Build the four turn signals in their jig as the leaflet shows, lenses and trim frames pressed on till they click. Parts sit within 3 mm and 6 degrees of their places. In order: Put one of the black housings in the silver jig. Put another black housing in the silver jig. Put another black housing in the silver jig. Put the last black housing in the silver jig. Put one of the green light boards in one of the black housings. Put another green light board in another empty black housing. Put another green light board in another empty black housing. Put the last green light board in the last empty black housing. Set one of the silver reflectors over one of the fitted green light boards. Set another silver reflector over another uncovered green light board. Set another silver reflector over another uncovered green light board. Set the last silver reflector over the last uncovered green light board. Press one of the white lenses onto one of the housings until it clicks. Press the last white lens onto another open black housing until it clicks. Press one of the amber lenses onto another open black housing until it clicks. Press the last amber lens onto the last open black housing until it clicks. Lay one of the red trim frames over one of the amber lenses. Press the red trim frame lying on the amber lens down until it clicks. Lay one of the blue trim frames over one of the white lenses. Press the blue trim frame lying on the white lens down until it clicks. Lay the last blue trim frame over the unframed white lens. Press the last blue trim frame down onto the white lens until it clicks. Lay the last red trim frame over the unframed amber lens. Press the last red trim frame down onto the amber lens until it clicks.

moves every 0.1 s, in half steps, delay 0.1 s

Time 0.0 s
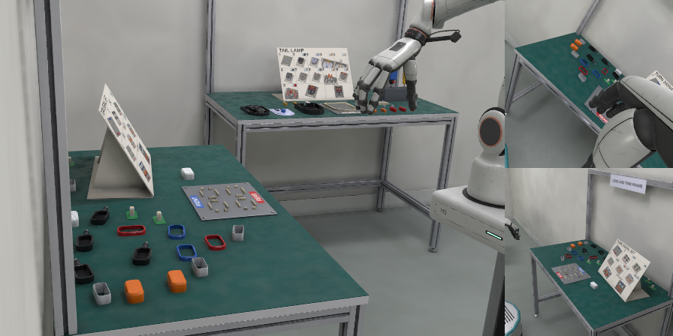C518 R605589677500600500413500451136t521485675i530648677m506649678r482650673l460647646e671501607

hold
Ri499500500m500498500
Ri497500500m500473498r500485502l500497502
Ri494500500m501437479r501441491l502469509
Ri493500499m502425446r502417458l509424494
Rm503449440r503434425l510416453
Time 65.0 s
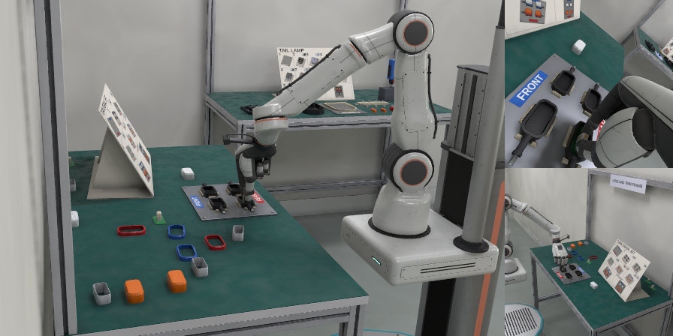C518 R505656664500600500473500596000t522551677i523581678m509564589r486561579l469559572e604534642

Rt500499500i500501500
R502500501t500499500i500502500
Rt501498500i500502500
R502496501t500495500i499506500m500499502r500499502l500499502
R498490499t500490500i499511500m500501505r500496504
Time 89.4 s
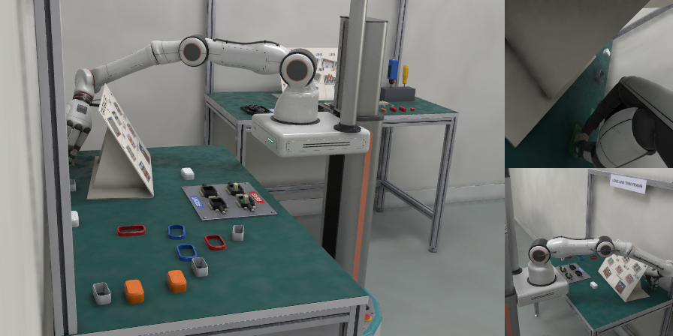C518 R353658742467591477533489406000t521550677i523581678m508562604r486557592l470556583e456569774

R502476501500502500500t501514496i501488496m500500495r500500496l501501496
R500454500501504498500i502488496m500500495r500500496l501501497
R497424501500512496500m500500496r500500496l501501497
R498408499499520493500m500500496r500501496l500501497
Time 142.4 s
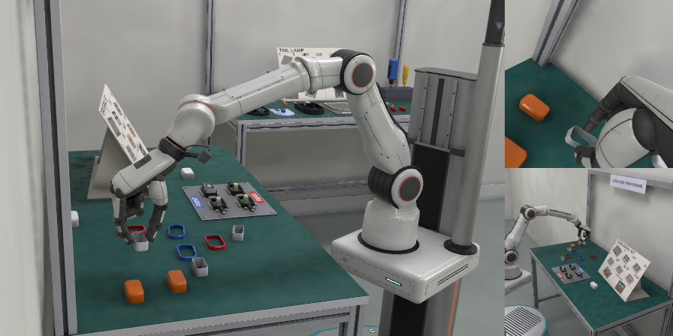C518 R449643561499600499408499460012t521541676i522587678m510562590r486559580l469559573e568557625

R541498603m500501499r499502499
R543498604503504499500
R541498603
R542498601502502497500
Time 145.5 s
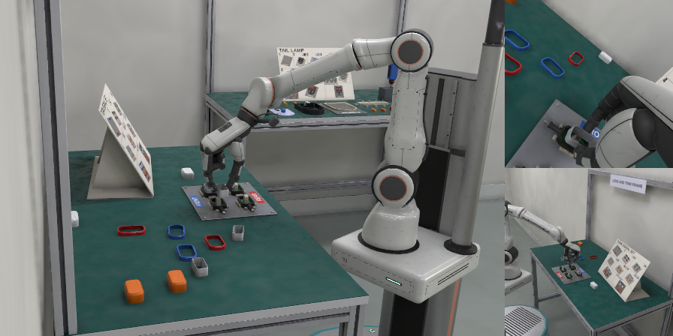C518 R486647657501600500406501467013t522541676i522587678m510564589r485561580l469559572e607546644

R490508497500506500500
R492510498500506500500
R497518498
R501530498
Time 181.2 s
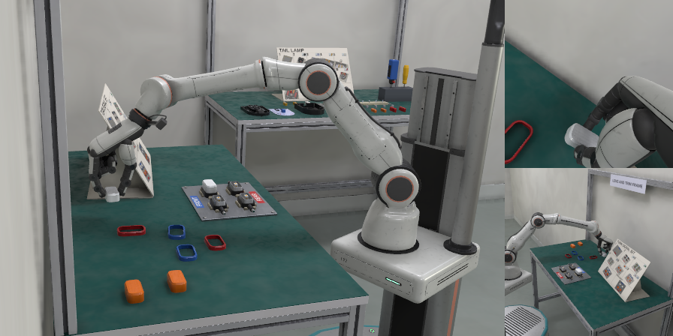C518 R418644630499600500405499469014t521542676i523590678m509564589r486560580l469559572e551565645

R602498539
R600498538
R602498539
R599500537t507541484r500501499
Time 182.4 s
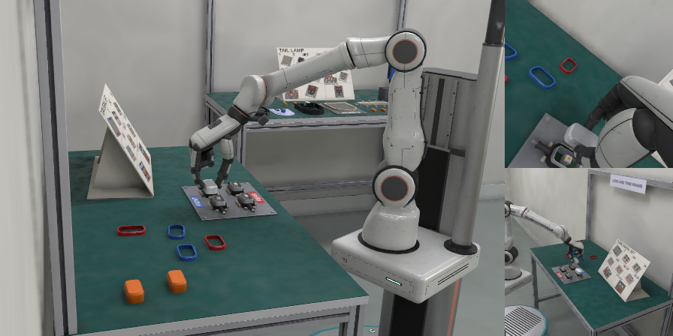C518 R480645655498600500405498469014t523542676i523590678m509564589r486561579l469559572e605546645

R511512504
R502502501499500497500
hold
hold
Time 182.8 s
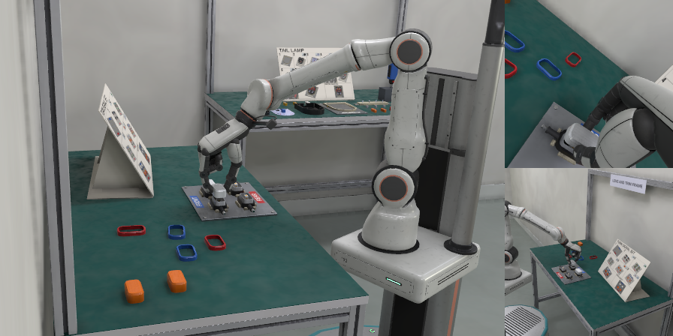C518 R485648656499600500405499469014t523542676i523590678m509564589r486561579l469559572e606546644

hold
hold
R500500500
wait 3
R504506500502502501500
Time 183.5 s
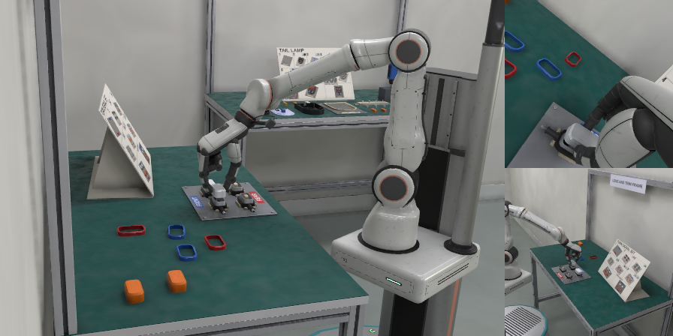C518 R484648656500600500405500469014t523542676i523590678m509564589r486561579l469559572e606546644

R506514501503506504500
R504516500
R503514499
R501514498
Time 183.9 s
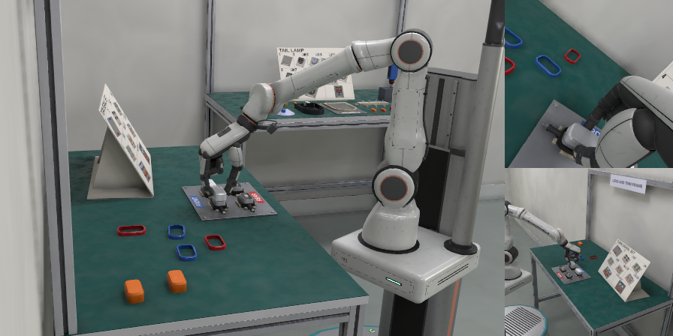C518 R485651657498600501404499472014t523542676i523590678m509564589r486561579l469559572e607546644

R501516498
R501520498
R502522501
R502526501
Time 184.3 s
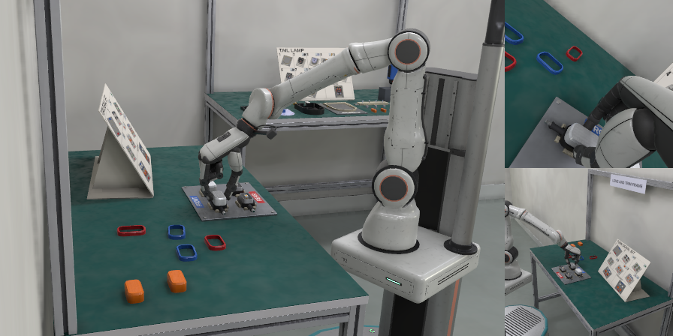C518 R485654657498600501404499472014t523542676i523589678m509564589r486561579l469559572e605546645

R503536499
R503536499t503541484
R503530499
R503518499
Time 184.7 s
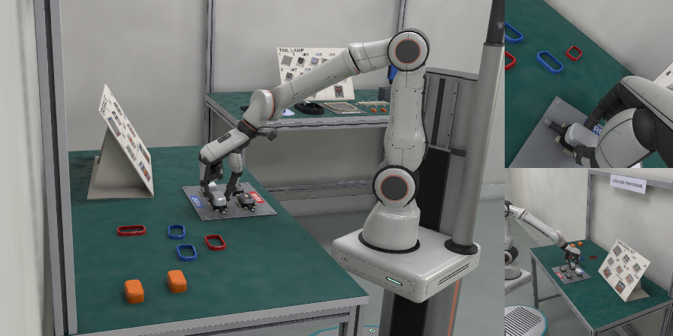C518 R485655657497600501404498472014t523541676i523589677m509564589r486561579l469559572e605545645

R503504499
R503494499
R503486499
R502486501
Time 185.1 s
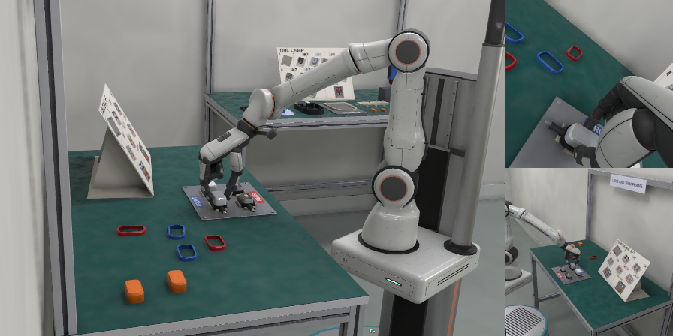C518 R485654657498600501404499472014t522541676i523589678m509564589r486561579l469559572e606546644

hold
R500498500
hold
hold
R500504500t504532489i504469488
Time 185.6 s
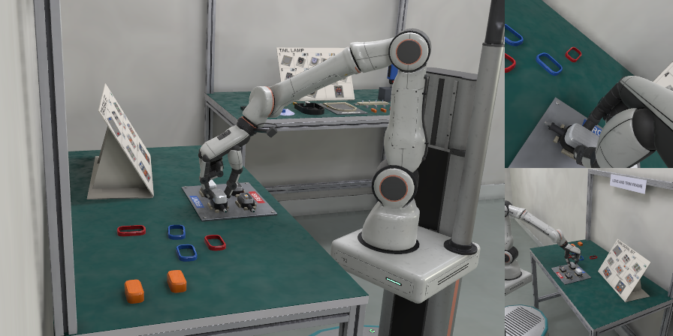C518 R485653657498600501404499472014t521541676i523589678m509564589r486561579l469559572e606546644

R500508500t501511497i501489497
R500508500t500499500i500501500
Rt500499500
R501500498t500498500i501501500
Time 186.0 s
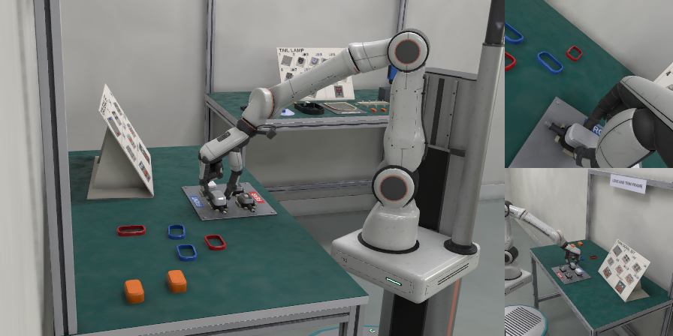C518 R485654657499600501404499472017t521540676i523592678m509564589r486561579l469559572e605546645

Rt500498500i500501500
Rt500494500i500505500m500499502r500499502l500499502
Rt500492500i499510500m500499508r500496504l501496504
R500496500t500494500i499507500m500497511r500498508l500499506
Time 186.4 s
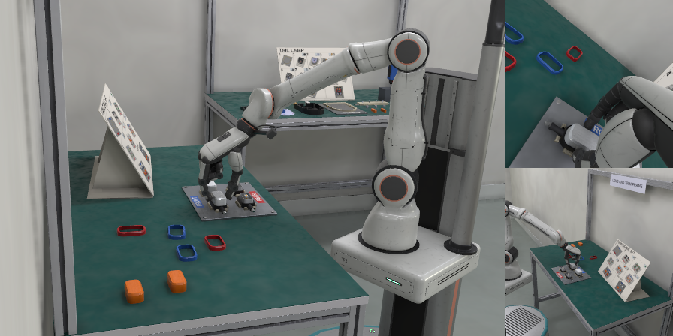C518 R485654657498600501404499472023t521535676i523596678m509563591r486559581l469558573e605546645

R500490500t500498500m499499510r500499505l501499504
R500472496m499500507r500500503l501499507
R497458485m500500503r500500503
R488460452i499500500m500500503r500500503l501500505
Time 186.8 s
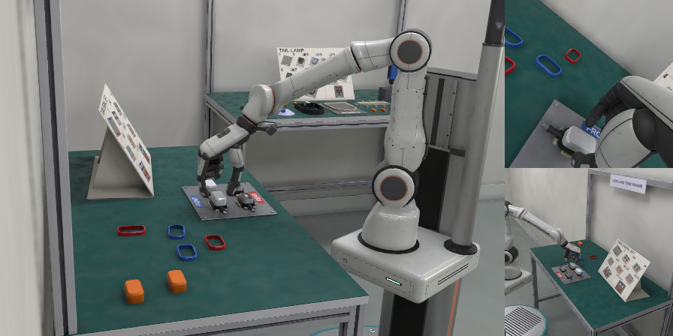C518 R485650656498600501404499472029t521531676i522601678m509562603r486557587l470556581e607546644

R478474421r500500503l501500503
R473488400501498498500r500500503
R471496397r500500503l500500501
R472500395r500500503
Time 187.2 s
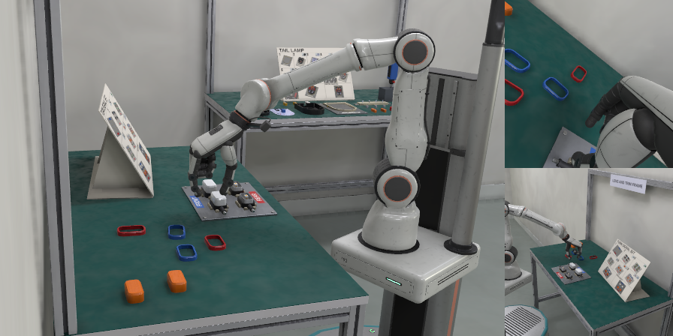C518 R480645638500600502404500471029t521531676i521602678m509561605r486557592l470555585e608546644

R472500395497498501500
R472500395
R472500395
R473500396499498502500
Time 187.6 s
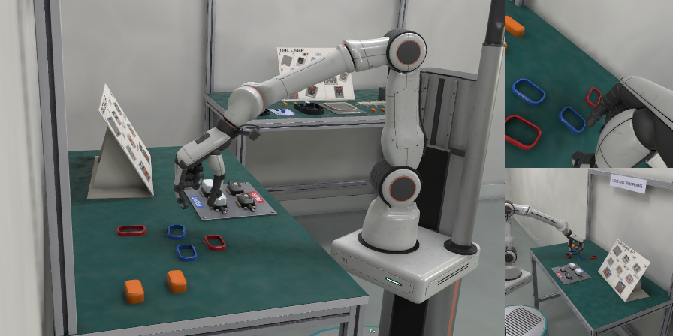C518 R474645615500600501404501471029t521531676i521602678m509561605r486557594l470555585e601546643

R472500398
R472500395497498501500
R472500395
R473500396496498503500
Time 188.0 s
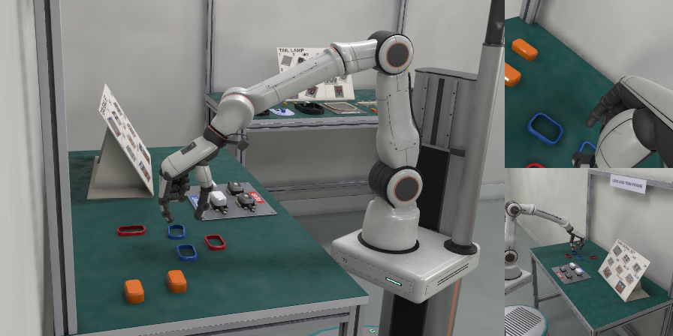C518 R468645592500600502405501469029t521531676i521602678m509561605r486557594l470555585e591547639

R474500399
R472500398497498501500
R471500397
R471500399499498502500
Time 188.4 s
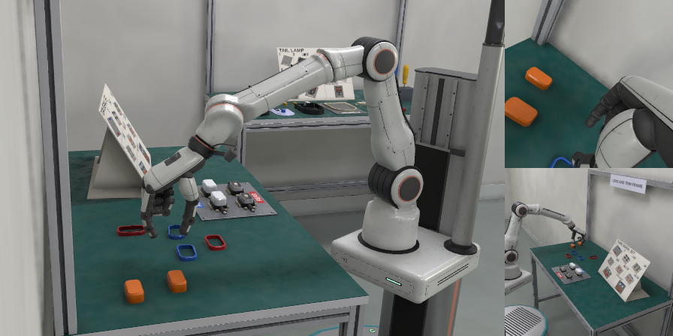C518 R462645569500600501405501468029t521531676i521602678m509561605r486557594l470555585e580551631

R473498400
R472498398497498501500
R472500398
R474504403
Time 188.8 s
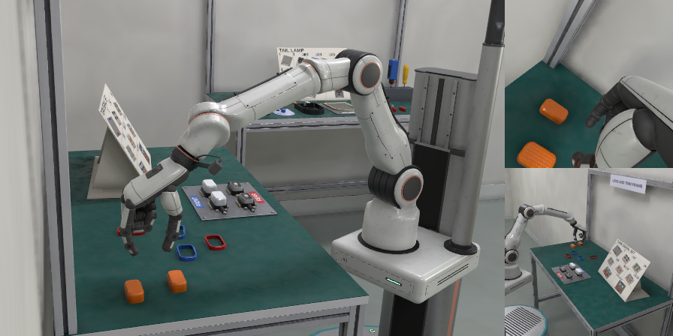C518 R456645547501600501406501467029t521531676i521602678m509561605r486557594l470555585e570558620

R478510412498498503500
R484524438
R491532467
R494522490497500501500
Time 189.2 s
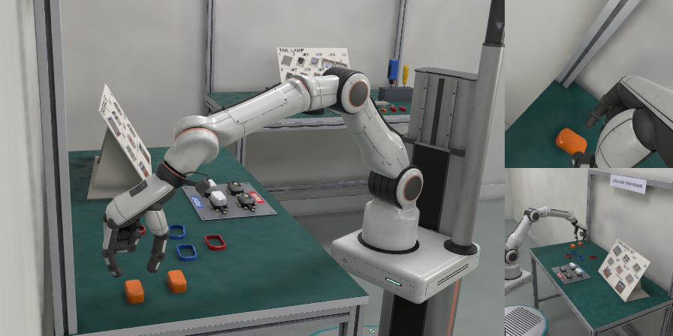C518 R451650530500600501406501466029t521531676i521602678m509561605r486557594l470555585e561567609

hold
hold
hold
hold
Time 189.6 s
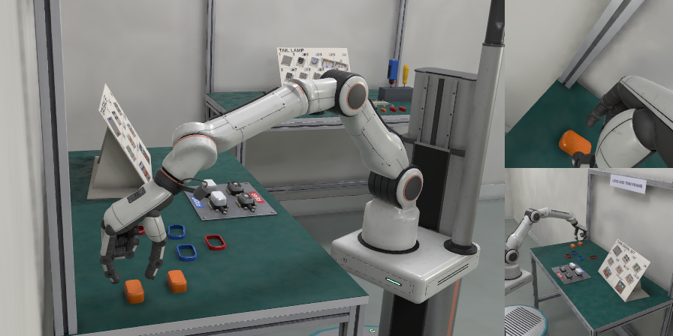C518 R451651529500600500406500466029t521531676i521602678m509561605r486557594l470555585e560568608

hold
hold
R503498504
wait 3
R501508503500502500500
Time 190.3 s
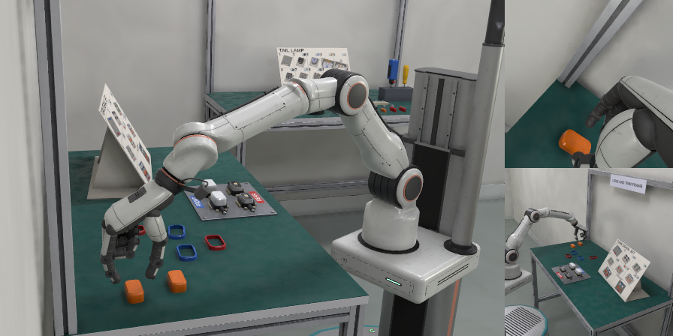C518 R451651529500600500406500466029t521531676i521602678m509561605r486557594l470555585e560568608

R502520505500504500500
R502534505
R503538504
R502526501
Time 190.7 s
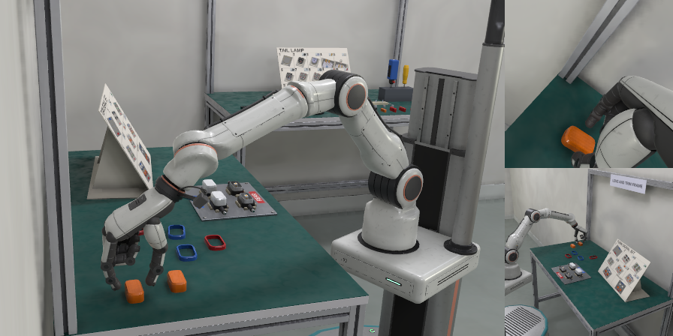C518 R451657530500600500405500468029t521531676i521602678m509561605r486557594l470555585e560569608

hold
R502496501
hold
Rt500502500i500497500
Rt500504500i500495500
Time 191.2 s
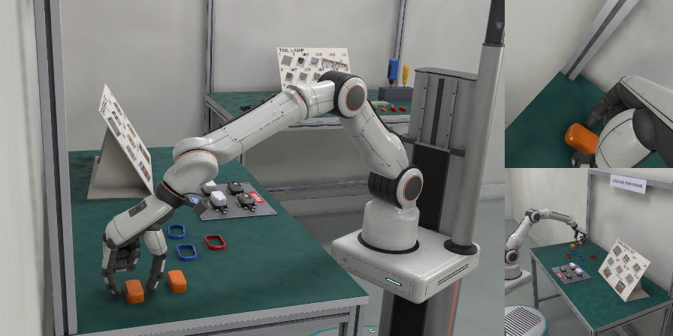C518 R451659530500600500405500468029t521531676i521602678m509561605r486557594l470555585e559569607

Ri500495500
Rt500503500i500495500
Rt500503500i500495500
Ri500495500
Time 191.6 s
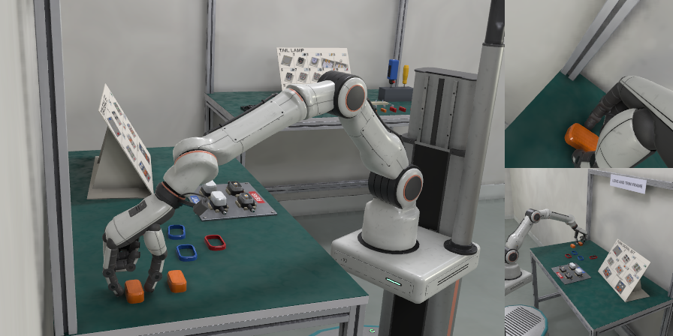C518 R451659530500600500405500468023t521535676i522597678m509561605r486557594l470555585e559569607

Rt500503500i500495500
Rt500503500i500495500
Rt500503501i500494500
Rt500506499i500492498r500500499l500500499
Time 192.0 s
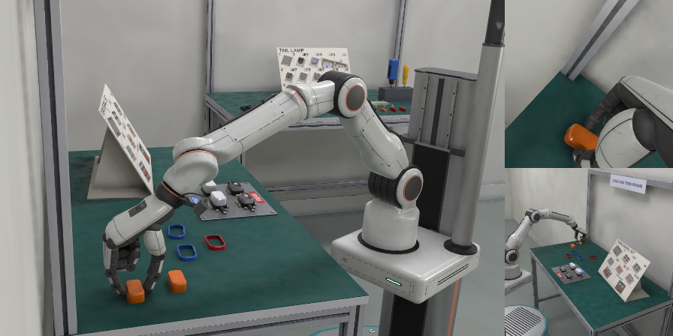C518 R451659530500600500405500468017t521538676i522591679m509561605r486557594l470555585e559569607

Rt502523493i503477492m500500496r500500496l500501497
Rt504539486i507463484r500500496l501501496
R502496501t505543483i508460481m500500495r500500496l501501496
R503478504t504544483i508458481m500500495r500500496l501501496
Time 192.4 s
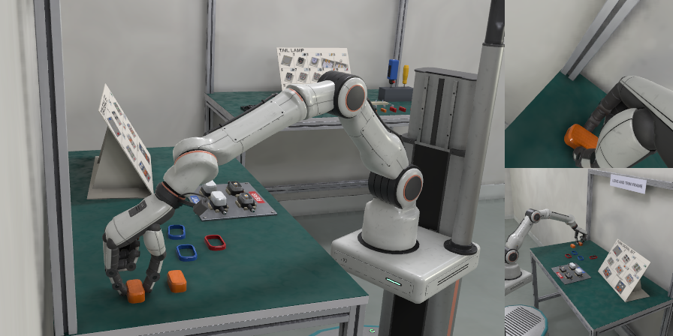C518 R451659530500600500405500468014t522540676i522588678m509562602r486557591l470556582e559569607

R504456509r500500496
R508440530m500500496r500501496l500501497
R516440557m500500496r500501496l500501497
R523454582
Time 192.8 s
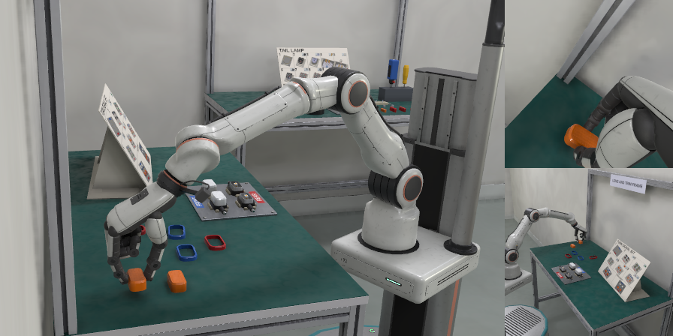C518 R452651533500600500405500468014t521540676i522588678m509562597r486558586l470558578e562566610

R530470599t505543483m500500496r499501496l500501497
R531486604
R531494604m500501496r500502497l500501497
R532500607
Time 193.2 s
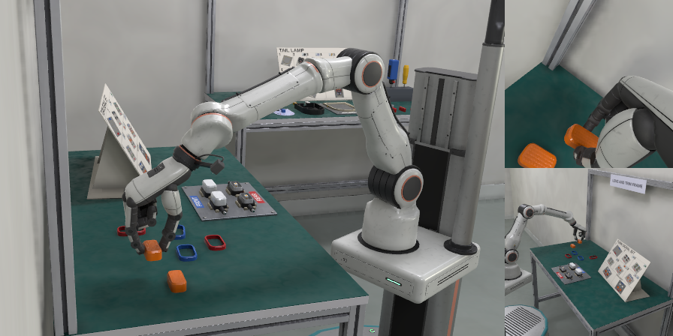C518 R457644552499600500405499468014t521540676i522588678m509562592r486559581l469559574e572556622

R531500604
R531498604m500501499r499502499
R533498605
R533498605
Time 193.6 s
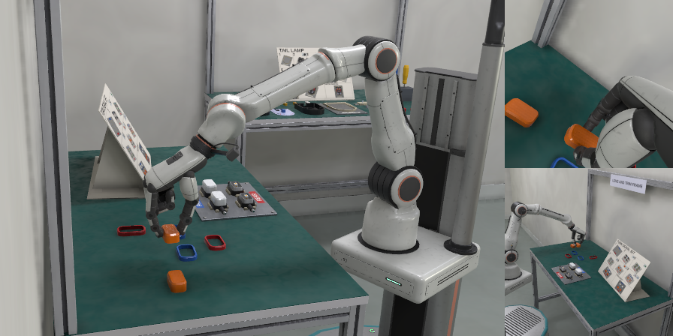C518 R464645575499600499405499468014t521540676i522588678m509564589r486561579l469560572e583550633

R533498605
R531498604
R532500607501502498500
R531500604
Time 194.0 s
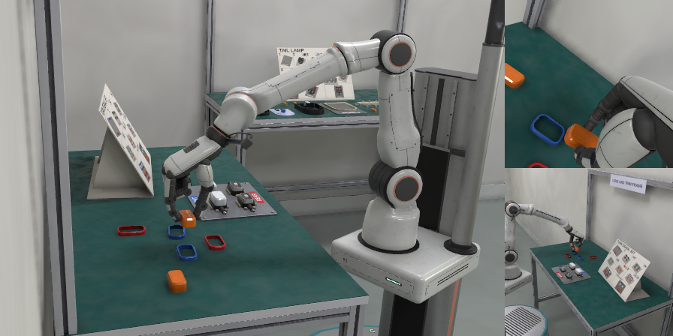C518 R471645598499600499405499468015t521540676i522588678m509564589r486561579l469560572e595547641

R531498604501500498500
R531498604
R529498603
R530500606
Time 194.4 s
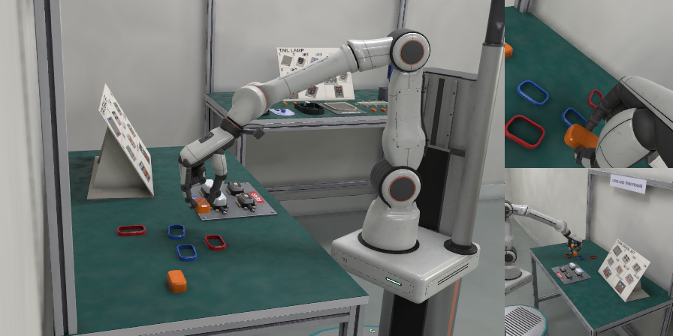C518 R477645620499600499405498468015t521540676i522588678m509564589r486561579l469560572e604546644

R531500604
R530500602
R529498603
R530500606
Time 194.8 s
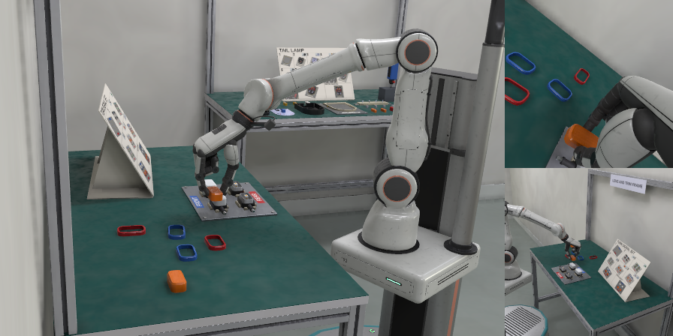C518 R484645643499600499405498468015t521540676i522588678m509564589r486561579l469560572e610546644

R530500606
R531500604
R531500604
R529502603
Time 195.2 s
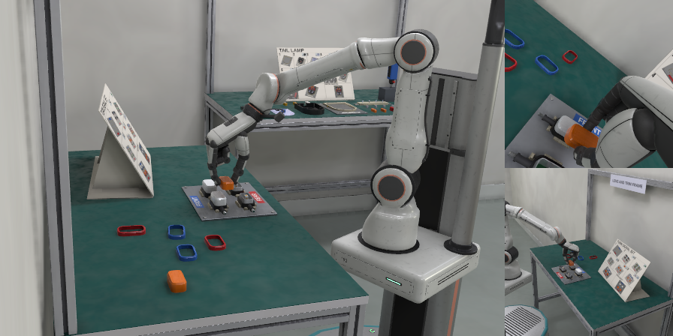C518 R490644666498600499405498468015t521540676i522588678m509564589r486561579l469560572e609546643

R526506593
R520516571
R513524546501502498500
R504516521
